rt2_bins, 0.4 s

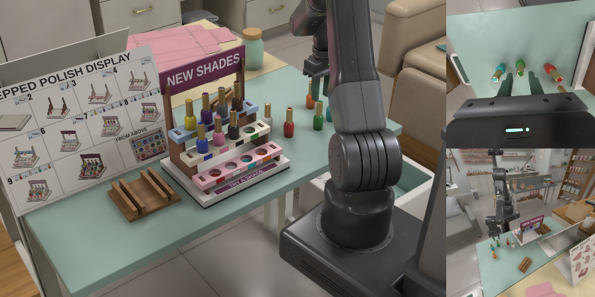R 444 -345 120, 0 0 -100, 12 99 0, 33. Base. Camera -408 765 921, 62 -53 -58, -67 -74 -3

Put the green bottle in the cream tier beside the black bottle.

0 128 127 127 128 128 128 178 128 128 128
